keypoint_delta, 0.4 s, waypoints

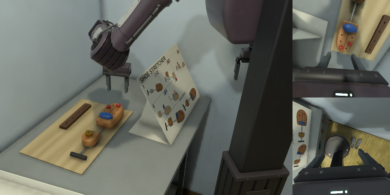R 441 515 1013, 1 100 0, 100 -1 -4, 110. L -113 593 1035, -1 100 1, -98 -1 20, 66. Camera 734, 1 52 85, 100 -2 0

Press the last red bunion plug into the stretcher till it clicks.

R500500500 L499478500499500499508498497
